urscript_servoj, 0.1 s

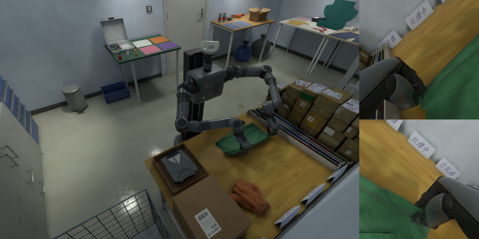R joints 49 47 -57 110 34 -76 65, 607 -78 81, 0 1 -100, 100 8 0, 0, tips 15 36 125, 24 51 125, 6 53 126, -13 48 121. L joints 58 79 -68 104 -120 49 -130, 579 243 49, 0 1 -100, -100 1 0, 0, tips 17 -46 120, 24 -54 123, 6 -56 124, -13 -52 121. Torso joints 547. Base. Camera 1049 -859 1103, -63 38 -68, 52 85 0
servoj([0.8608, 0.8172, -0.9907, 1.9266, 0.5885, -1.3305, 1.1285]) # right
rq_move(255) # right
set_thumb([0.015, 0.036, 0.125]) # right
set_index([0.024, 0.051, 0.125]) # right
set_middle([0.006, 0.053, 0.126]) # right
set_ring([-0.013, 0.048, 0.121]) # right
servoj([1.0188, 1.3864, -1.1816, 1.8089, -2.1005, 0.8600, -2.2672]) # left
rq_move(255) # left
set_thumb([0.017, -0.046, 0.120]) # left
set_index([0.024, -0.054, 0.123]) # left
set_middle([0.006, -0.056, 0.124]) # left
set_ring([-0.013, -0.052, 0.121]) # left
set_torso([0.547])
set_base([0.000, 0.000, 0.0000])

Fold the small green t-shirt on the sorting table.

rq_move(254) # right
set_thumb([0.020, 0.069, 0.110]) # right
set_index([0.022, 0.033, 0.117]) # right
set_middle([0.006, 0.042, 0.120]) # right
servoj([0.9634, 1.3766, -1.1141, 1.8086, -2.1107, 0.8799, -2.2859]) # left
set_thumb([0.020, -0.062, 0.112]) # left
set_index([0.023, -0.043, 0.118]) # left
set_middle([0.006, -0.048, 0.120]) # left
set_base([0.000, 0.000, 0.0001])
